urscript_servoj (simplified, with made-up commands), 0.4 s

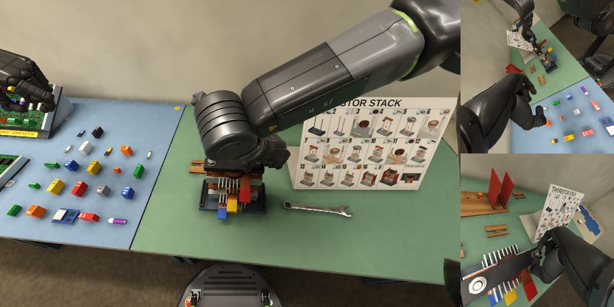R joints 124 11 -108 122 -84 99 -22, 351 -65 204, 1 1 -100, 59 -81 0, 5, tips 17 32 106, 19 60 107, 7 45 63, -10 43 56, -22 42 51. L joints 130 72 -109 81 135 -98 -73, 404 403 317, 0 0 -100, 0 100 0, 17, tips 17 -25 106, 17 -69 108, 6 -44 74, -10 -40 66, -21 -39 60. Torso joints 261. Base. Head 0 48. Camera 103 2 564, 62 0 -79, 0 -100 0
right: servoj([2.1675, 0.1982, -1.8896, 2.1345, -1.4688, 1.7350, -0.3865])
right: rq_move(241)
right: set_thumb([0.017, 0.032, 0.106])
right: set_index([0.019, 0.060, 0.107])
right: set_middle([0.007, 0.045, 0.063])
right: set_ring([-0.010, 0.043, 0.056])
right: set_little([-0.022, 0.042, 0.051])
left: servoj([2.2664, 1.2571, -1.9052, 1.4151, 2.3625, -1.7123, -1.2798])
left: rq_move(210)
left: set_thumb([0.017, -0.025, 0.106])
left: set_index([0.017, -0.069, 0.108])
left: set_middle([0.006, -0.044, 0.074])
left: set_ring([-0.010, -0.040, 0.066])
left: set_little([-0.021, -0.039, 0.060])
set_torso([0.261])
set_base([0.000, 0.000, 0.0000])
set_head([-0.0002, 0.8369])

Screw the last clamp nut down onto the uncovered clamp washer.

right: servoj([2.1139, 0.1182, -1.9486, 1.7858, -1.0135, 1.8185, 0.2157])
right: rq_move(255)
right: set_thumb([0.018, 0.039, 0.103])
right: set_index([0.020, 0.052, 0.103])
right: set_middle([0.007, 0.044, 0.063])
right: set_ring([-0.010, 0.042, 0.056])
right: set_little([-0.021, 0.042, 0.051])
left: servoj([2.2661, 1.2568, -1.9052, 1.4159, 2.3629, -1.7113, -1.2787])
left: set_thumb([0.017, -0.025, 0.107])
set_base([0.000, 0.000, 0.0003])
set_head([0.0018, 0.8369])
